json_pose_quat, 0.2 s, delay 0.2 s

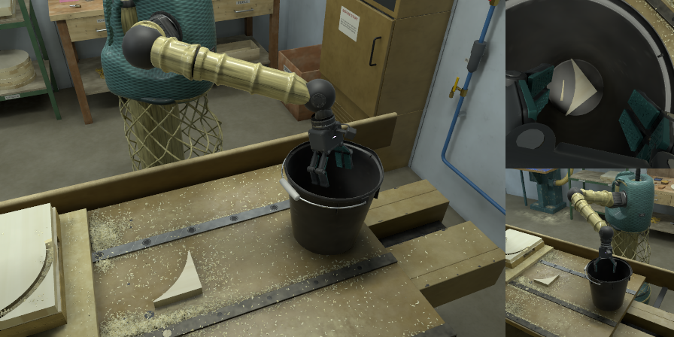R 888 -571 258, 31 -12 -94, -37 -93 0, 98. Camera 1072 -1537 1052, -32 71 -63, 91 40 0
{"arm": {"position": [0.888, -0.571, 0.258], "rotation": [0.030, 0.968, -0.185, 0.165], "gripper": 0.098}}

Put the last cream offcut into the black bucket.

{"arm": {"position": [0.854, -0.606, 0.327], "rotation": [0.063, 0.935, -0.224, 0.268]}}
